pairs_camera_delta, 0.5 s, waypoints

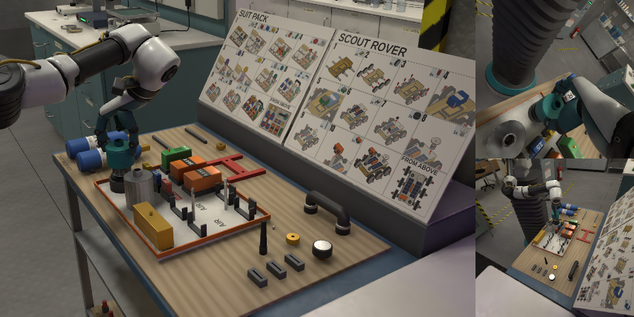R -257 -24 1108, 1 91 40, -89 -18 41, 51, tips 15 15 124, 24 81 125, 6 81 125, -10 43 56, -22 42 50. Base. Camera 535, 0 -91 -42

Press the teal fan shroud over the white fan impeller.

position x=-1 y=+12 z=+6 rotation rx=+0.4 ry=+0.0 rz=+0.0 grip=-15 thumb thumb_x=+3 thumb_y=+36 thumb_z=-10 index index_x=-2 index_y=-20 index_z=-3 middle middle_x=+0 middle_y=-19 middle_z=-5 ring ring_x=+0 ring_y=+0 ring_z=+1 little little_x=+0 little_y=+0 little_z=+0 | base forward=+0 left=+0 turn_left=+0.0
